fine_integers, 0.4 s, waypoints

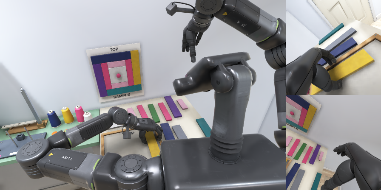R 437 -4 413, 0 -1 -100, 100 0 0, 96, tips 15 -12 123, 21 106 124, 4 106 125, -13 107 122, -28 104 102. L 369 156 28, 3 -18 -98, -18 97 -19, 52, tips 15 -12 124, 24 -79 126, 7 -79 126, -10 -42 56, -22 -42 51. Base. Camera -176 178 640, 84 1 -55, -3 -100 -7
43657,-426,41284,22205,22195,-85,9600,1492,-1205,12306,2112,10565,12424,394,10632,12532,-1256,10668,12163,-2816,10435,10223,36946,15642,2751,-2881,30969,-2908,5201,1462,-1170,12448,2396,-7852,12552,656,-7889,12551,-1027,-4193,5617,-2218,-4157,5069,0,0,0

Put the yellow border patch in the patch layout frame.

43743,-507,41239,22218,22223,-36,9600,1492,-1200,12307,2112,10562,12425,393,10631,12533,-1256,10666,12164,-2816,10434,10224,37105,14436,2751,-2853,30956,-2977,5219,1538,-1145,12446,2390,-7914,12553,652,-7847,12546,-1044,-4151,5604,-2157,-4174,5137,-74,-19,-1
